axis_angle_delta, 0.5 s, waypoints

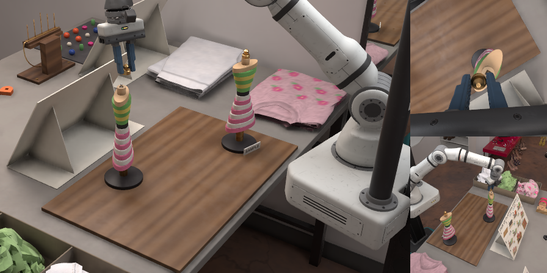R 590 347 356, -25 7 -97, 26 96 0, 22. Camera -638 1394 1144, 57 -63 -52, -73 -69 4

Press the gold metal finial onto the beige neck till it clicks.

position: 1.4 0.3 -0.3; rotation: 0.78 -0.62 0.02 0.1; gripper: 0.1
